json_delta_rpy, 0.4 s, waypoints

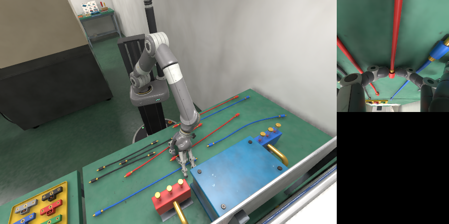R 602 129 5, 21 -40 -89, 91 41 3, 13, tips 0 -21 157, 30 128 154, 0 15 160, -30 125 157. Base. Camera 1048 115 811, -72 3 -70, 16 98 -12

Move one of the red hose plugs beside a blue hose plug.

{"arm": {"position": {"x": 0.0, "y": 0.6, "z": -5.1}, "rotation": {"roll": -1.2, "pitch": 1.5, "yaw": 0.4}, "grip": 0.00, "thumb": {"thumb_x": 0.0, "thumb_y": 18.5, "thumb_z": -9.2}, "index": {"index_x": 0.0, "index_y": -7.5, "index_z": 7.6}, "middle": {"middle_x": 0.0, "middle_y": -27.8, "middle_z": -17.7}, "ring": {"ring_x": 0.0, "ring_y": -13.0, "ring_z": 10.3}}}
